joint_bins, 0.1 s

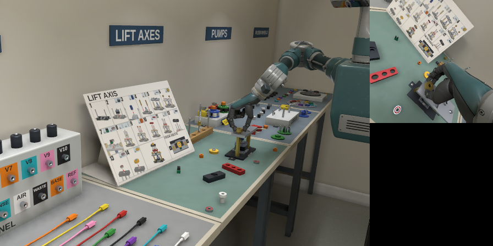R joints 103 43 -107 135 -125 73 -94, 433 -36 121, -2 -1 -100, 97 23 -2, 20, tips 15 29 124, 24 64 126, 6 64 125, -10 40 63, -21 40 57. Torso joints 692. Base. Camera -11 1234 504, 45 -85 -27, -87 -48 5

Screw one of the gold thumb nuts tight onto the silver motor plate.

133 135 120 122 144 100 82 11 128 129 127 128 128 128 128 128 128 128 127 127 128 128 128 128 128 128 128
